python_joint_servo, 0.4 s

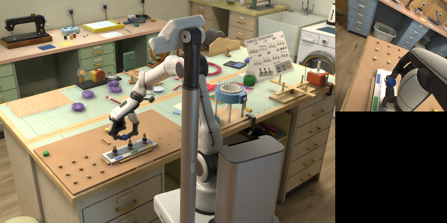R joints -5 18 103 20 77 -120, 536 180 109, -12 0 -99, 8 100 -1, 10, tips 24 44 154, 26 87 156, 9 64 89, -14 60 80, -31 60 72. Torso joints 516. Base. Camera -973 645 1042, 81 -37 -45, -41 -91 0
arm.servo_j([-0.089, 0.320, 1.802, 0.346, 1.338, -2.091])
arm.gripper.move(0.010)
arm.move_thumb(0.024, 0.044, 0.154)
arm.move_index(0.026, 0.087, 0.156)
arm.move_middle(0.009, 0.064, 0.089)
arm.move_ring(-0.014, 0.060, 0.080)
arm.move_little(-0.031, 0.060, 0.072)
torso.move(0.516)
base.move(0.000, 0.000, 0.000)

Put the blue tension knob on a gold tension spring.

arm.servo_j([-0.176, 0.392, 1.733, 0.374, 1.314, -2.064])
arm.gripper.move(0.000)
arm.move_thumb(0.025, 0.054, 0.150)
arm.move_index(0.027, 0.077, 0.151)
arm.move_ring(-0.015, 0.060, 0.079)
arm.move_little(-0.030, 0.059, 0.072)
